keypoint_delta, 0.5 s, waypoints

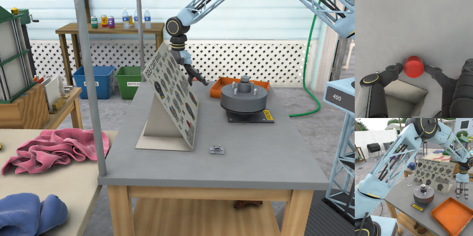R 0 517 1384, 0 100 1, 95 0 30, 52, tips 0 -39 176, 30 123 158, 0 36 178, -30 125 157. Base. Camera 555, 0 44 90, 100 1 0

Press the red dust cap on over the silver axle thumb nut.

R500494500523500508476501493t500540485i500490508m500444472r500489508 B500500500
